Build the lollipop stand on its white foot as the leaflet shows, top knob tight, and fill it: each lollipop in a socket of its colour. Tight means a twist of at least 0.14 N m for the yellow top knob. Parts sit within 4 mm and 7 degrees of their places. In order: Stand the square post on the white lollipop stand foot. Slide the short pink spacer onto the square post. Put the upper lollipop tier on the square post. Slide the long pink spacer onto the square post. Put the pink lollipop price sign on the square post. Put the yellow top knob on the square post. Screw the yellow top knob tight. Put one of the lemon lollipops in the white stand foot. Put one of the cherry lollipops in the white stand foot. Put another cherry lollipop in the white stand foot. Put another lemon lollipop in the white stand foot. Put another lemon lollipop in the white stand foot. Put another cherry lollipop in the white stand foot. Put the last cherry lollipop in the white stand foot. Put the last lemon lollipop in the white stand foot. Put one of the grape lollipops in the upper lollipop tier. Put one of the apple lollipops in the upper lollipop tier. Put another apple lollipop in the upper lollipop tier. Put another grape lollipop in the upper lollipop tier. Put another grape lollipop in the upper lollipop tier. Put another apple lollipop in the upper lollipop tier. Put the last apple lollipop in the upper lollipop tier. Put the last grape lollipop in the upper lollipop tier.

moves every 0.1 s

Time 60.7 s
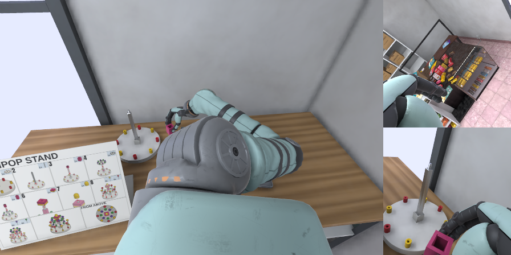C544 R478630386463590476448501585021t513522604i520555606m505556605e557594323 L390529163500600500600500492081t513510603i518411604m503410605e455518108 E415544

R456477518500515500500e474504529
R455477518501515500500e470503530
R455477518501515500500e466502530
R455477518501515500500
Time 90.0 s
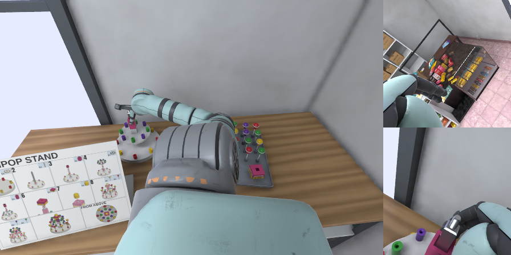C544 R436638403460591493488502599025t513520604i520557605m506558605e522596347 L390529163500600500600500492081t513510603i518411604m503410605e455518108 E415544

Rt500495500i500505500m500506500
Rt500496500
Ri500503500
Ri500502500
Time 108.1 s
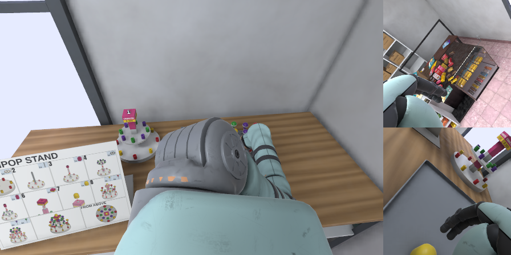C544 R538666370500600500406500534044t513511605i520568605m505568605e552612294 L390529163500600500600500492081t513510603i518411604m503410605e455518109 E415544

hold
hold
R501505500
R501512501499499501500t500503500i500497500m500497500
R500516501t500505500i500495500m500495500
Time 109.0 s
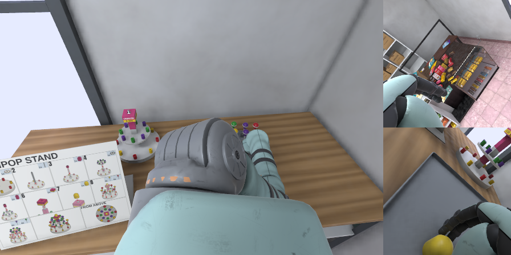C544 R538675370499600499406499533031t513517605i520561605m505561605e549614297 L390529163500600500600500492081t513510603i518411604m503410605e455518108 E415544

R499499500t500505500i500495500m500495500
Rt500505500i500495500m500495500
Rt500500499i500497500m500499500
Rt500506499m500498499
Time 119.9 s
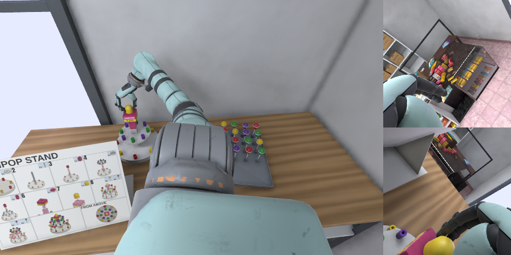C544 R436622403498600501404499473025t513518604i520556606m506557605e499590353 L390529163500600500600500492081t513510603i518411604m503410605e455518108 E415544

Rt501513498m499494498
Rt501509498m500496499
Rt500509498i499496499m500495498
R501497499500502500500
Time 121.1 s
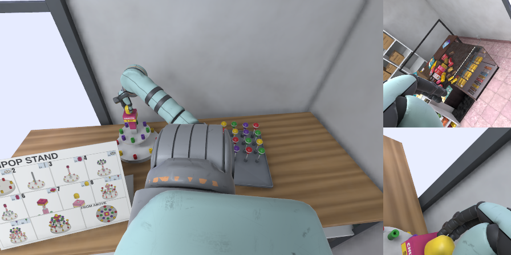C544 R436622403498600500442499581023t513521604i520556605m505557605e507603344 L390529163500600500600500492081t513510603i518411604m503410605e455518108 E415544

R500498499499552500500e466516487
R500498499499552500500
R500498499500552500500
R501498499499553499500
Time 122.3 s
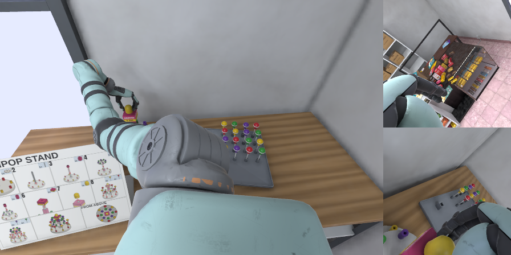C544 R436622403498600501597501524024t513520604i520556605m505557605e451589333 L391529163500600500600500492081t513510603i518411604m503410605e456518108 E415544

Rt500499500i500502500
R501498498500500500500t500499500i500502500m500502500
Rt500498500i500503500m500503500
Rt500495500i500506500m500505500
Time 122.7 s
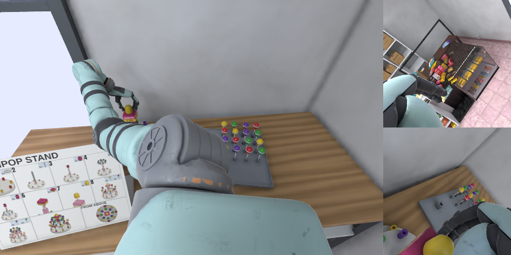C544 R436622403498600501597501523029t512518605i520559605m505560606e451589333 L391528163500600500600500492081t513510603i518411604m503410605e456518108 E415544

Rt500496500
Rt500498500
hold
R501498500500498500500
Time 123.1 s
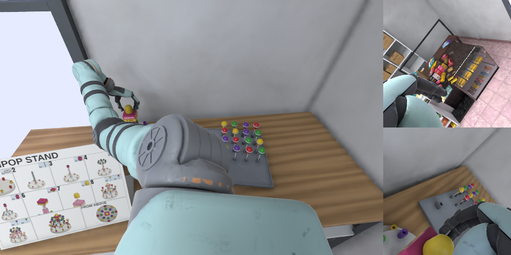C544 R436622403499600501597501524036t512515605i520564605m505564606e451589333 L391529163500600500600500492081t513510603i518411604m503410605e456518108 E415544

R501498500500489500500
R501499499500478500500
R501499499501464500500
R501498499501453500500
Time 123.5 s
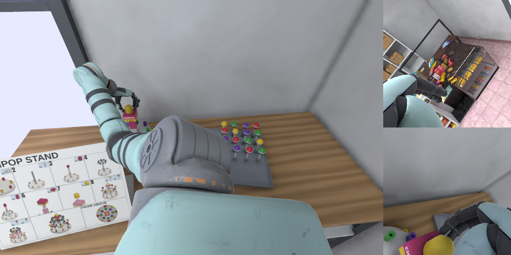C544 R436622403498600501579501561036t512515605i520564605m505564606e457598330 L391529163500600500600500492081t513510603i518411604m503410605e456518108 E415544

R501498499501449500500e551534503
R502499499501448500500
R502499499500447500500e560515514
R501499500500447500500
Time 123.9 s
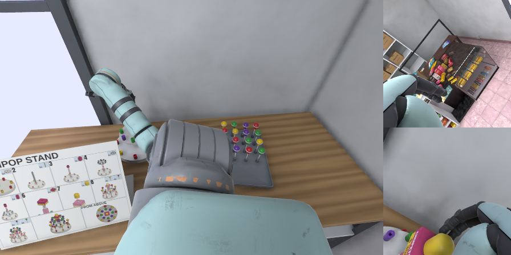C544 R436622403499600501512499599036t512515605i520564605m505564606e481610334 L391529163500600500600500492081t513510603i518411604m503410605e455518108 E415544

R501499500500448500500
R501498500500448501500
R501497500500448501500
R501497500500448501500
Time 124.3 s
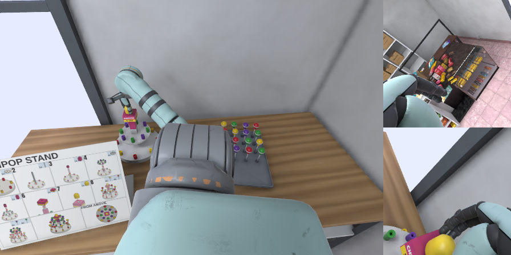C544 R435622403500600501437499578036t512515605i520564605m505564606e502607341 L390529163500600500600500492081t513510603i518411604m503410605e455518108 E415544

R502498500500448501500
R502497501500448501500e506481516
R501497501500448501500
R500497501500450501500t500504500i500497500m500497500
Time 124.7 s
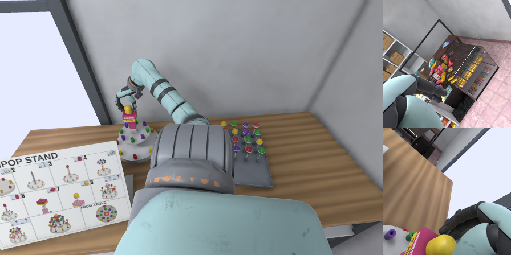C544 R435622403499600501401499510036t512515605i520564605m505564606e505598348 L390529163500600500600500492081t513510603i518411604m503410605e455518108 E415544

R500496501500459501500t500506500i500495500m500494500
R500496500500471501500t500506500i500495500
R501497499500485500500t500505500i500495500m500494500
Rt500501500i500495500m500494500
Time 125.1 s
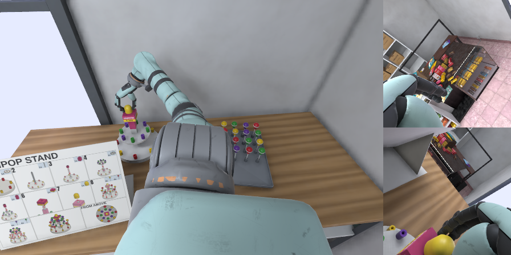C544 R436622403498600500404498473025t512520605i520558605m505558606e499591353 L390529163500600500600500492081t513510603i518411604m503410605e455518108 E415544

Ri500495500m500499500
Rt500503499i500499500m500498499
Rt501510498i500498499m500497498
Rt501515496i499496498m500494497
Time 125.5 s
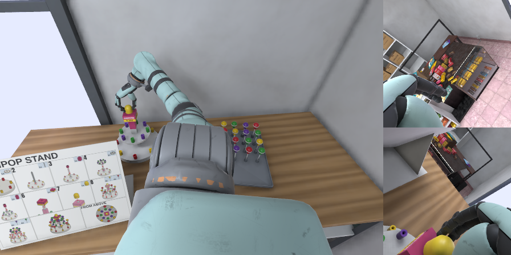C544 R436622403498600500404499474024t513520605i520556605m505557606e498591353 L390529163500600500600500492081t513510603i518411604m503410605e455518108 E415544

Rt501516496i499494498m500492497
hold
R501497499500501500500
R501497499500510500500e505508495
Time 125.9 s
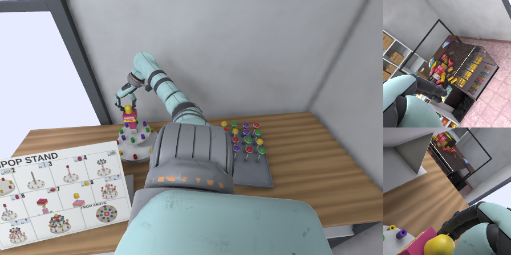C544 R436622403499600500403499477023t513521604i520556605m505557605e498591353 L390529163500600500600500492081t513510603i518411604m503410605e455518108 E415544

R501497498500523500500
R501498498500536500500
R501498499500546501500e521522484
R501497498500551501500
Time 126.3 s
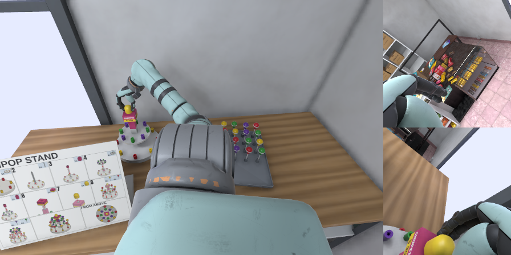C544 R435622403499600501406499535023t512521604i520556605m505557605e506599348 L390529163500600500600500492081t513510603i518411604m503410605e455518108 E415544

R501497498499552501500e505518486
R500498499499552501500
R500498499500552501500e478515487
R500498499500552500500
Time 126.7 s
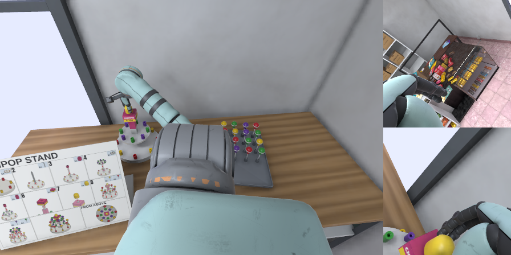C544 R436622403498600500459499591023t512521604i520556605m505557605e503606342 L390529163500600500600500492081t513510603i518411604m503410605e455518108 E415544

R500498499499552500500
R500498499499553500500
R500498499499552499500t503514496i499493498
R501498498499552499500
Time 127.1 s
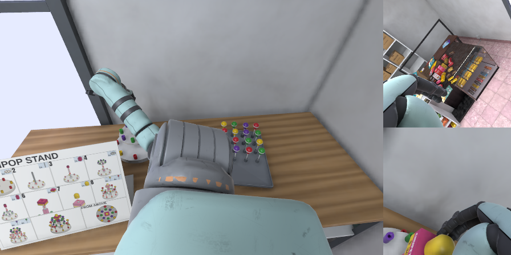C544 R436622403497600501536501593023t512521604i520556605m505557605e481609335 L390529163500600500600500492081t513510603i518411604m503410605e455518108 E415544

R501497498499552499500
R500497498498553499500e443470494
R500498498498551499500
R501498498499541499500
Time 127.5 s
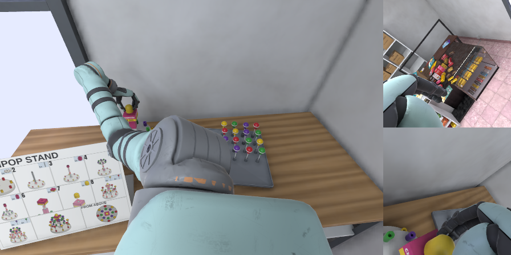C544 R436622403497600501591502542023t512521604i520556605m505557605e458597332 L391528163500600500600500492081t513510603i518411604m503410605e456518108 E415544

R500497498499528499500t502511497i499496499m500494498
R500497498499515499500t501504500i500499500m500498500
Rt500499500i500501500m500501500
Rt500499500i500501500m500501500
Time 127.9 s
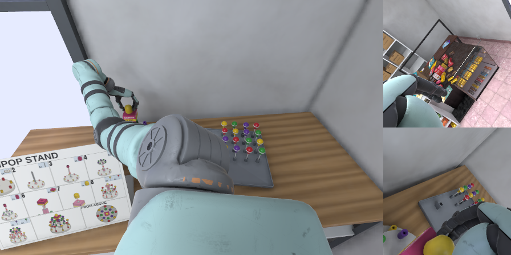C544 R436622403499600501597501523026t512519605i521557605m505558606e451588333 L391528163500600500600500492081t513510603i518411604m503410605e456518108 E415544

Rt500499500i500502500m500502500
Rt500498500i500503500m500502500
Rt500496500i500505500m500505500
hold
R501499499i499503500
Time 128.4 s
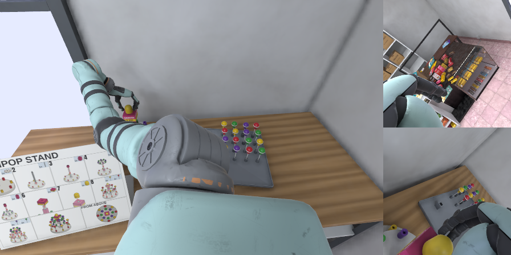C544 R436621403499600501597501523034t512516605i521562605m506562606e451588334 L391528163500600500600500492081t513510603i518411604m503410605e456518108 E415544

Ri499502500
R501499499500498500500
R501498500500489500500
R501498500501478500500
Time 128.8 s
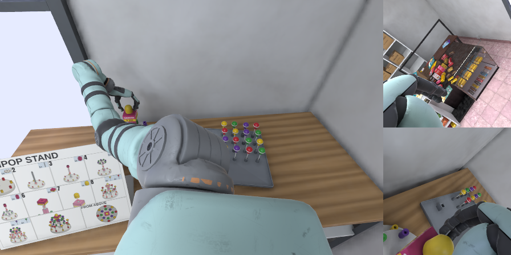C544 R436622403498600500595501530036t512515605i520563605m506563606e452591333 L391528163500600500600500492081t513510603i518411604m503410605e456518108 E415544

R502498499501464500500
R502499499501453500500
R501499499501449500500
R501499499501448500500
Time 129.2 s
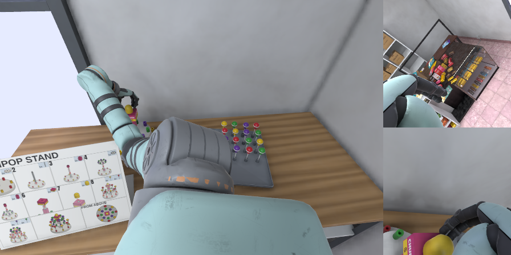C544 R436622403498600501558500582036t512515605i520564605m506563606e468606331 L391529163500600500600500492081t513510603i518411604m503410605e456518108 E415544

R501498500501448500500e558515513
R501498500500448500500
R501499500500448500500
R501498500500447500500
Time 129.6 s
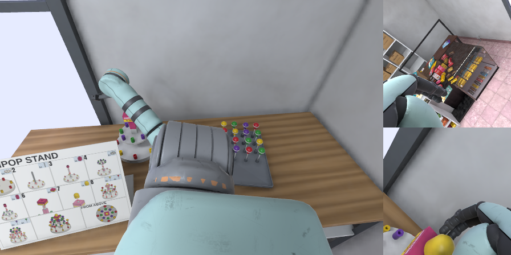C544 R435622403499600501482499598036t512515605i520564605m506563606e492610337 L390529163500600500600500492081t513510603i518411604m503410605e455518108 E415544

R502497500500448501500
R502497500500448501500
R502497500500448501500
R501497501500448501500
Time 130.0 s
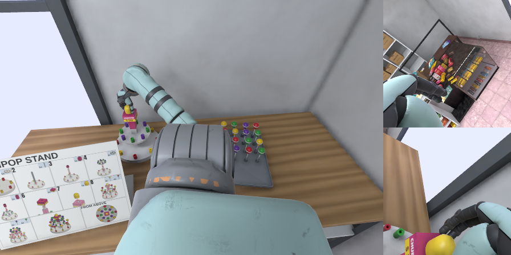C544 R435622402500600501417499556036t512515605i520564605m506563606e506603345 L390529163500600500600500492081t513510603i518411604m503410605e455518108 E415544

R501497501500448501500e492479516
R501497501500450501500t501504500i500498500m500496500
R500497501500459501500t501506500i500495500m500494500
R500497500500471501500
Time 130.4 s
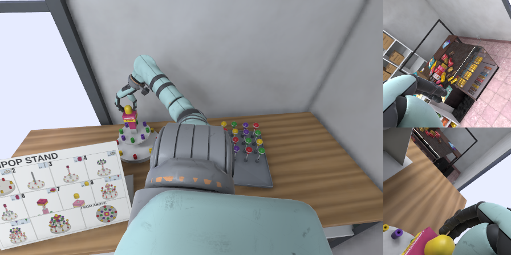C544 R435622403498600501401498487031t513517605i520562605m506560606e500594351 L390529163500600500600500492081t513510603i518411604m503410605e455518108 E415544

R501497499501485500500t500505500i500496500m500494500
Rt499500500i500496500m500496500
R502497499500499500500i500496500m500499499
Ri500495500
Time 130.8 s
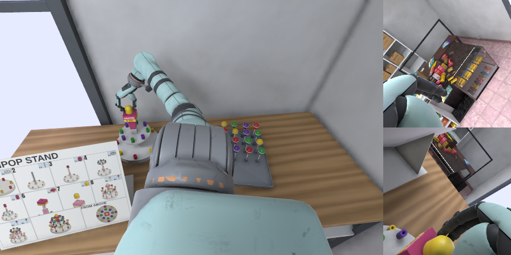C544 R436622403498600501404498473026t513519605i520557605m505557606e498591353 L390529163500600500600500492081t513510603i518411604m503410605e455518108 E415544

Rt500501499i500495500
Rt501507498i500499499m500496499
Rt501512498i500498499m500494499
Rt501509499i500499499m500496499
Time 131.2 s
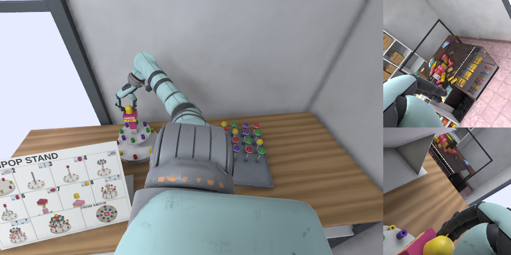C544 R436622403498600501404498473024t513519604i520556605m506556605e498591353 L390529163500600500600500492081t513510603i518411604m503410605e455518108 E415544

Rt501509499i499497499m500496499
Rt501510498i499495499m500494498
hold
hold
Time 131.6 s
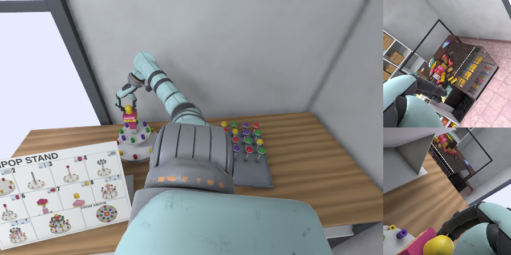C544 R436622403498600501404498473023t513520605i520556605m506556605e498591353 L390529163500600500600500492081t513510603i518411604m503410605e455518108 E415544

Rt500511498
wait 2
R501497499500511500500t500512497m499493498
R501498499500524500500e515516491
R501498498499537500500i499494498
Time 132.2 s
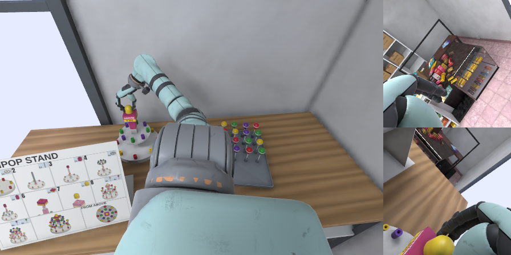C544 R436622403499600501400499498023t512520605i520556605m505556606e501594351 L390529163500600500600500492081t513510603i518411604m503410605e455518108 E415544

R501498498499547500500t502513497m500492497e521522485
R501498498499551501500
R501498498500552501500e505518485
R501498499500552501500t502514496
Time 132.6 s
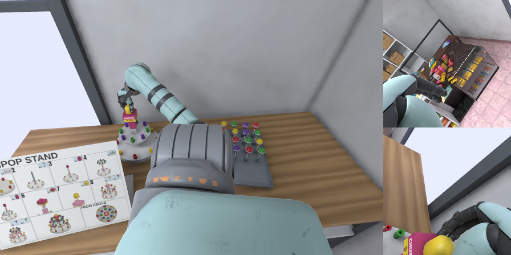C544 R436622403499600501427499568023t512520605i520555605m506556605e507603345 L390529163500600500600500492081t513510603i518411604m503410605e455518108 E415544

R500498499499552501500
R500498499499552501500e465515486
R500497499499552500500
R500497499499552499500
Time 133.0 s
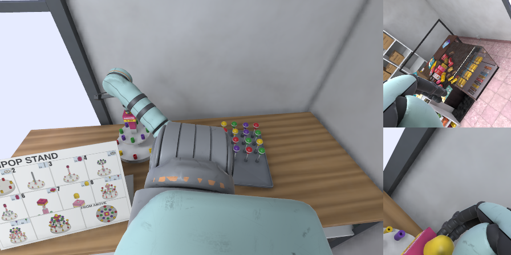C544 R436622403497600500497500600023t512520604i520555605m506556605e494609339 L390529163500600500600500492081t513510603i518411604m503410605e455518108 E415544

R500498499499552499500
R500498498499553499500
R501498498499553499500
R501498498499552499500e445470494
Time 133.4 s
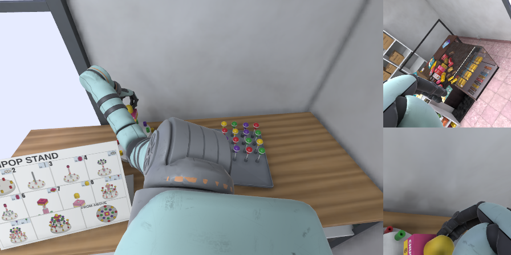C544 R436622403496600501570502571023t512520604i520555605m506556605e468606332 L390529163500600500600500492081t513510603i518411604m503410605e456518108 E415544

R501498498498550499500
R501497498498541499500
R500497497499529499500t502511498i499496499m500494498
R500498498499515499500t501504500i500499500m500498500
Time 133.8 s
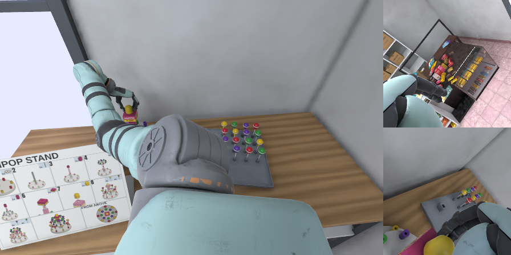C544 R436622403498600501597502524023t512520605i520555605m506556605e452590333 L391529163500600500600500492081t513510603i518411604m503410605e456518108 E415544

R500497498t500499500i500501500m500501500
Rt500499500
Rt500499500i500502500m500502500
Rt500498500i500503500m500502500
Rt500496500i500506500m500506500
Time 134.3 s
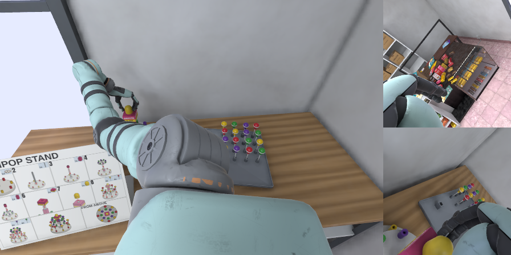C544 R436622403498600501597501523028t512517605i520558605m506559606e451588333 L391529163500600500600500492081t513510603i518411604m503410605e456518108 E415544

hold
Rt501498500
hold
R501499499500498500500t500501500
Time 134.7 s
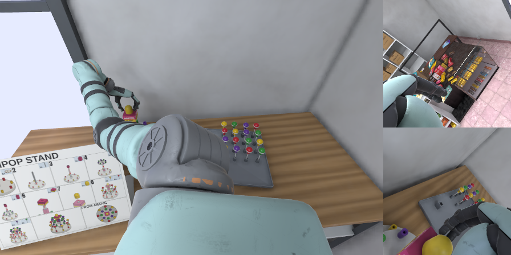C544 R436622403498600500597501523036t513514605i520563605m506564605e451588333 L391529163500600500600500492081t513510603i518411604m503410605e456518108 E415544

R501499500501489500500
R502499500501478500500
R501498499501464500500
R501498499501453500500
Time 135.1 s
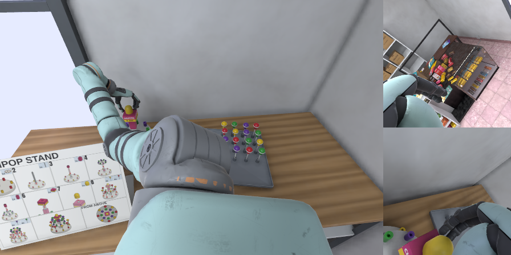C544 R436622403498600501584501554036t512515605i520563605m506564605e458599331 L391529163500600500600500492081t513510603i518411604m503410605e456518108 E415544

R501499499501449500500
R502499499501448500500
R501499499500448500500e558516514
R501498500500448500500
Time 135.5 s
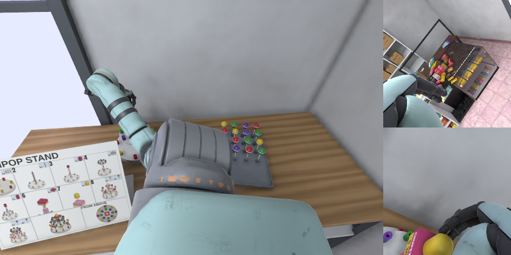C544 R436622403499600501522499598035t512515605i520563605m506564605e480610333 L391529163500600500600500492081t513510603i518411604m503410605e456518108 E415544

R501498500500447500500
R501498500501447500500
R501498500501448501500
R501497500500448501500
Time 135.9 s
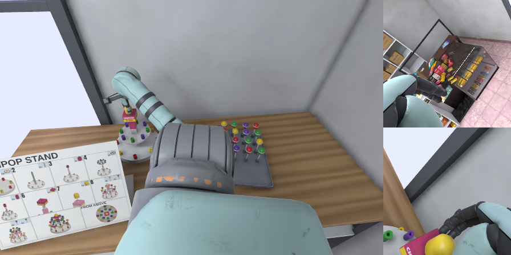C544 R435622403500600502445499584035t512515605i520563605m506564605e502607341 L390529163500600500600500492081t513510603i518411604m503410605e455518108 E415544

R502497501500448501500
R502497501500449501500e505481516
R501497501500449501500
R500497501500450501500t500504500i500498501m500497500e481477517
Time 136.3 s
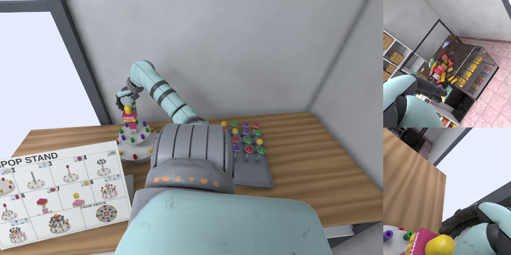C544 R435622403499600501402499520035t512515605i520563605m506564605e505599348 L390529163500600500600500492081t513510603i518411604m503410605e455518108 E415544

R500496501500459500500t500506500i500496501m500494500
R500496500500470500500t500506500i500495500
R501497499500484500500t500506500i500493500m500494500
Rt500501500i500493500m500499500
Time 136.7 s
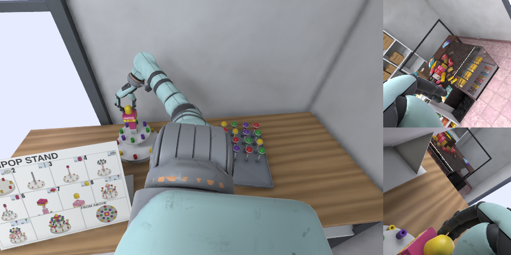C544 R436622403498600501404499473026t513520605i520558606m506559606e498591352 L390529163500600500600500492081t513510603i518411604m503410605e455518108 E415544

Ri500496500
Rt501507498i499498499m500497499
Rt501513497i499497498m499494498
Ri499496498
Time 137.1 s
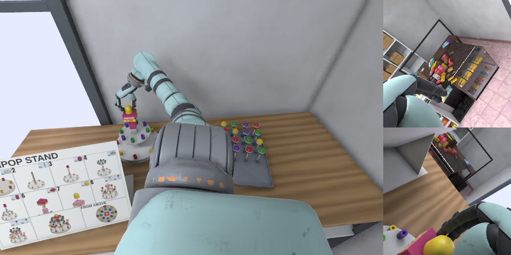C544 R435622403498600501404499473024t513521605i520557606m506558606e498591353 L390529163500600500600500492081t513510603i518411604m503410605e455518108 E415544

Ri499494498m500494498
hold
R501497499500502500500t501512497
R501497499500511501500m500494498
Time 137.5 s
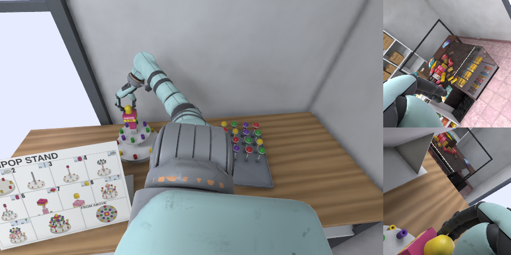C544 R436622403499600501403499475023t513521605i520556605m506558605e498591353 L390529163500600500600500492081t513510603i518411604m503410605e455518108 E415544

R501498499500522501500
R501498498499536500500t501513497i499494499m500493498e520520487
R501498498499547500500t501514497i499493499
R501498498500551501500t502515496i499493498m499492497e515520484
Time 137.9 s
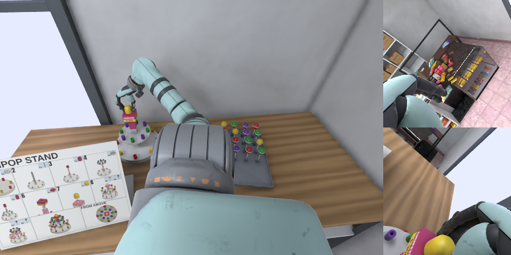C544 R435622403499600500403499526023t512521605i520556605m506558606e506599348 L390529163500600500600500492081t513510603i518411604m503410605e455518108 E415544

R501498499500552501500
R500498499499552501500e491516487
R500498499499552501500
R500498499499552501500
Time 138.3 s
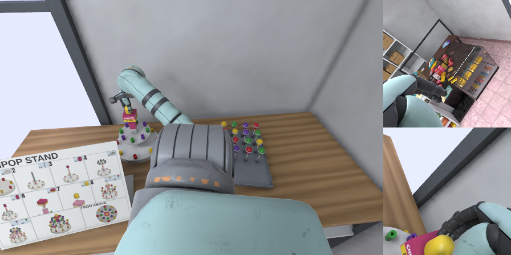C544 R435622403498600500450499587022t512522605i520556605m505557605e503606342 L390529163500600500600500492081t513510603i518411604m503410605e455518108 E415544

R500498499499552500500
R501498499499552499500
R501498499499552499500
R500498499499552499500
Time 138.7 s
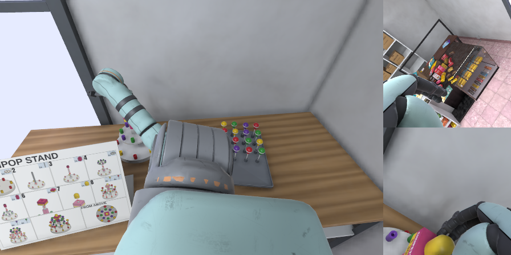C544 R436622403497600500527501596022t512522605i520556605m505557605e481609335 L390529163500600500600500492081t513510603i518411604m503410605e455518108 E415544

R500497498499552499500
R501497498499552499500
R501498498499550499500
R501498498499541499500
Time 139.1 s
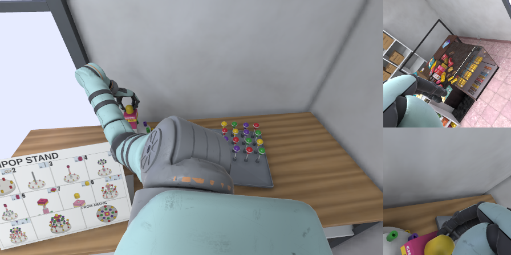C544 R436622403497600501587502549022t512522605i520556605m505557605e457598331 L391529163500600500600500492081t513510603i518411604m503410605e456518108 E415544

R500498497499529499500t501511497i499495499m500495498
R500498498499515499500t500504500i500498500m500498500
R500498498499505500500t500499500i500501500m500501500
Rt500499500i500501500m500501500
